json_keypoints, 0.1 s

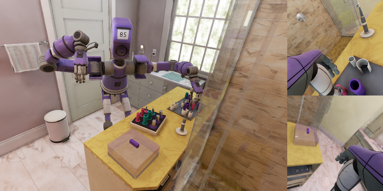R 419 -251 289, 0 0 -100, 99 -14 0, 96, tips 15 -12 123, 21 106 124, 4 106 125, -13 107 122. L 480 502 97, 0 -1 -100, -100 -9 0, 30, tips 15 -24 124, 24 -69 125, 7 -69 125, -10 -40 66. Base. Camera 1283 -199 621, -83 31 -47, 30 95 8
{"right": {"points": [419.1, -250.9, 409.2, 361.7, -243.2, 289.1, 476.6, -259.2, 289.2], "thumb": [15.0, -12.0, 123.1], "index": [21.1, 105.6, 124.2], "middle": [4.0, 106.3, 125.3], "ring": [-12.5, 106.7, 121.6]}, "left": {"points": [480.2, 503.4, 216.9, 455.1, 500.4, 97.0, 504.8, 504.6, 96.9], "thumb": [14.9, -24.2, 124.4], "index": [23.9, -68.9, 125.4], "middle": [6.6, -69.3, 125.2], "ring": [-9.9, -40.1, 66.1]}, "base": [0.0, 0.0, 0.000]}

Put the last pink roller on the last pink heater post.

{"right": {"points": [419.3, -250.7, 408.7, 361.8, -243.1, 288.7, 476.7, -259.1, 288.8]}, "left": {"points": [477.5, 518.2, 206.1, 452.2, 515.6, 86.2, 502.3, 519.9, 86.1], "thumb": [14.9, -24.1, 124.4], "index": [23.7, -69.3, 125.4], "middle": [6.7, -69.7, 125.3], "ring": [-9.9, -40.2, 66.3]}}
